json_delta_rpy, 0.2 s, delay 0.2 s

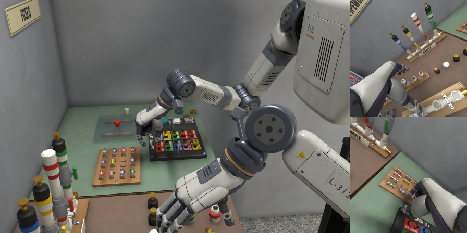R 540 -173 86, 0 0 -100, 100 -4 0, 8, tips 15 30 124, 15 63 126, 7 43 74, -10 40 65, -22 40 58. L 471 298 204, 0 1 -100, -100 0 0, 96, tips 15 12 123, 21 -106 124, 4 -106 125, -13 -107 122, -28 -104 102. Base. Camera 557 707 629, -10 -88 -46, -99 11 0

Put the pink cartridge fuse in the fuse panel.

{"right": {"position": {"x": 39.2, "y": 20.3, "z": -16.6}, "rotation": {"roll": -0.1, "pitch": 0.3, "yaw": 0.8}, "little": {"little_x": 0.9, "little_y": 0.2, "little_z": 0.8}}}
